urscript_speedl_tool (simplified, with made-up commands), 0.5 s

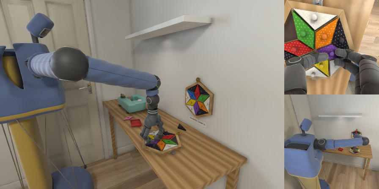R 44 512 779, -2 100 -1, -86 -2 -51, 16, tips 0 -21 158, 15 19 160, -15 17 160. Base. Camera 1355, -1 27 96, 100 4 0

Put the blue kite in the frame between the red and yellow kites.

speedl(in_tool([-0.049, -0.011, -0.038, 0.01, 0.00, 0.04]), a=5)
rq_move(227)
set_thumb([0.000, 0.000, 0.000])
set_index([0.000, 0.000, 0.000])
set_middle([0.000, 0.000, 0.000])
set_base([0.000, 0.000, 0.000])
